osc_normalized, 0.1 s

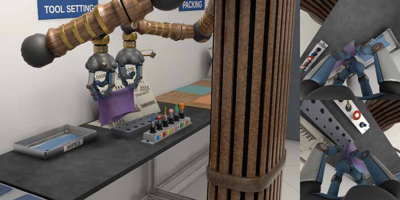R 521 -191 248, 0 0 -100, 2 100 0, 0, tips 0 -39 179, 11 0 178, 0 -26 113, -9 0 177. L 524 12 248, 0 0 -100, 2 100 0, 0, tips 0 40 179, 9 0 177, 0 26 113, -10 0 177. Base. Camera -542 1354 648, 51 -83 -24, -85 -53 0

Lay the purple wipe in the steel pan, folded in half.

[0.000, 0.000, 0.000, 0.000, 0.000, 0.000, 1.00, 0.000, 0.000, 0.000, 0.000, 0.000, 0.000, 0.000, 0.000, 0.000, 0.000, 0.000, 0.000, 0.000, 0.000, 0.000, 0.000, 0.000, 0.000, 1.00, 0.000, 0.000, 0.000, 0.000, 0.000, 0.000, 0.000, 0.000, 0.000, 0.000, 0.000, 0.000, -0.002, 0.125, 0.000]
